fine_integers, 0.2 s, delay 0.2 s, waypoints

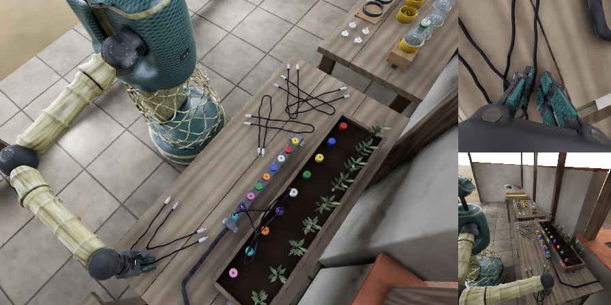R 617 -780 23, 16 17 -97, 72 -69 0, 20. Camera 931 -605 1100, -28 30 -91, 81 59 -5
61714,-78009,2348,-27921,-11851,-3329,2015

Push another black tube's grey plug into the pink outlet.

61701,-77970,2179,-27902,-11832,-3340,16
